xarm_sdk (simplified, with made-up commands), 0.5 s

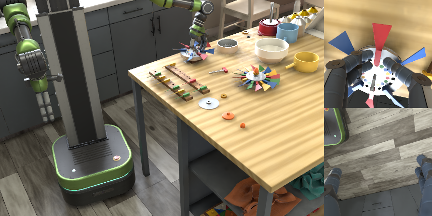R 659 -171 1046, 0 0 -100, 100 0 0, 126, tips 0 -75 146, 12 74 147, -12 74 147. L 178 687 888, -3 11 -99, 25 -96 -12, 17, tips 0 18 145, 12 -17 147, -12 -17 146. Base. Camera 1911 -128 1810, -78 26 -56, 35 93 -6
right.set_servo_cartesian([659.3, -171.2, 1046.0, -179.8, 0.1, 90.0])
right.set_gripper_position(850)
right.move_thumb(0.0, -74.8, 145.6)
right.move_index(11.5, 73.6, 146.7)
right.move_middle(-11.5, 73.6, 146.7)
left.set_servo_cartesian([177.9, 686.8, 888.3, -173.3, 0.1, 14.5])
left.set_gripper_position(114)
left.move_thumb(0.0, 17.5, 144.8)
left.move_index(11.5, -16.5, 146.6)
left.move_middle(-11.5, -16.5, 146.4)
base.move(0.0, 0.0, 0.0)

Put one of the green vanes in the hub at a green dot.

right.set_servo_cartesian([659.4, -171.1, 1046.0, -179.9, 0.0, 90.0])
left.set_servo_cartesian([269.6, 652.1, 895.4, -174.8, -0.1, 42.0])
left.set_gripper_position(136)
left.move_thumb(0.0, 19.5, 145.5)
left.move_index(11.5, -18.2, 146.6)
left.move_middle(-11.5, -17.0, 146.4)
base.move(0.0, 0.1, 0.0)
